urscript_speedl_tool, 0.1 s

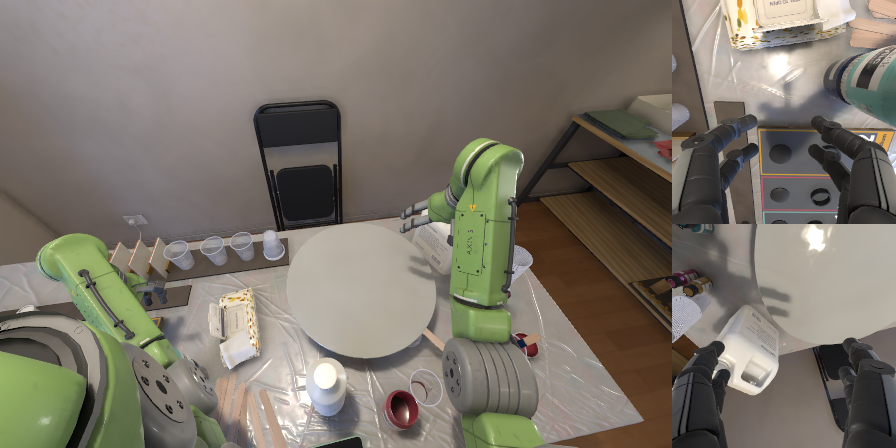R 243 480 413, 3 94 34, -99 -2 14, 126, tips 18 -74 147, 18 74 147, -18 74 147, -18 -74 147. L -458 627 248, -1 100 -1, 16 0 -99, 59, tips 19 37 147, 18 -38 146, -18 -38 147, -18 38 147. Base. Camera 784, 0 75 66, 100 0 0

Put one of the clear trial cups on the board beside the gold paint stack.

speedl(in_tool([0.000, 0.000, 0.000, 0.00, 0.00, 0.00]), a=5) # right
rq_move(0) # right
set_thumb([0.000, 0.000, 0.000]) # right
set_index([0.000, 0.000, 0.000]) # right
set_middle([0.000, 0.000, 0.000]) # right
set_ring([0.000, 0.000, 0.000]) # right
speedl(in_tool([0.158, -0.179, -0.004, 0.00, 0.00, 0.00]), a=5) # left
rq_move(135) # left
set_thumb([0.000, 0.000, 0.000]) # left
set_index([0.000, 0.000, 0.000]) # left
set_middle([0.000, 0.000, 0.000]) # left
set_ring([0.000, 0.000, 0.000]) # left
set_base([0.000, 0.000, 0.00])
